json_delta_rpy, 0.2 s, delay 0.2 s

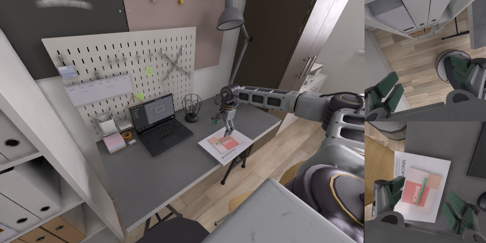R 481 -603 142, 1 3 -100, 100 -9 1, 97. L 466 365 325, 0 0 -100, 0 -100 0, 112. Camera 95 -51 695, 64 -46 -62, -58 -81 0

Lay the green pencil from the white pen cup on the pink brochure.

{"right": {"position": {"x": 0.0, "y": 0.1, "z": 2.3}, "grip": 1.00}}
